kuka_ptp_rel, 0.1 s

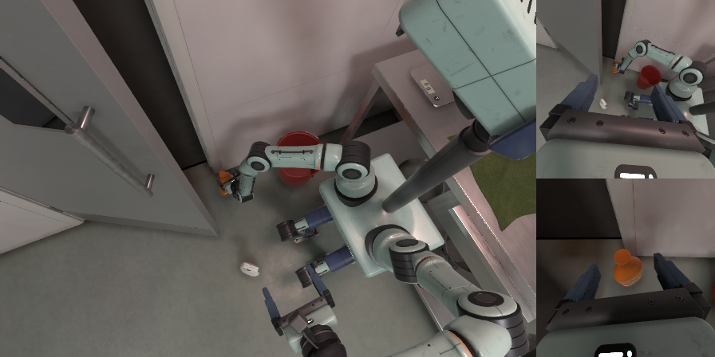R joints 33 80 4 75 -131 57 -15, 302 -489 290, 16 -75 -64, -98 -21 0, 94. L joints -11 -4 0 83 30 86 101, 299 85 1013, -1 -79 -61, -99 -5 9, 94. Torso joints 101. Camera 366 63 1664, -17 -31 -93, -92 39 4

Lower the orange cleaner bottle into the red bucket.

R: PTP_REL {A1 0.49, A2 1.81, A3 -0.63, A4 -3.61, A5 -0.69, A6 -2.00, A7 -0.87}
